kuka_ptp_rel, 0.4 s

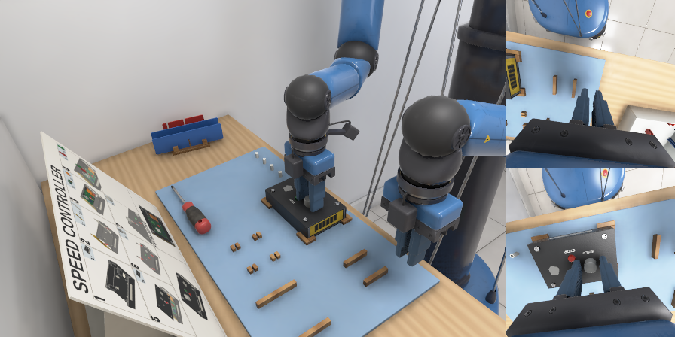R joints -31 5 100 0 -106 32, 410 -15 63, 0 0 -100, 1 100 0, 34. L joints -1 -5 118 0 -113 0, 391 213 95, 0 0 -100, 1 100 0, 12. Torso joints 730. Camera 774 460 566, -37 -73 -57, -85 52 -10

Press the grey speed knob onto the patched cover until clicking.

R: PTP_REL {A1 0.76, A2 -0.45, A3 2.74, A4 0.01, A5 -2.28, A6 -0.76}
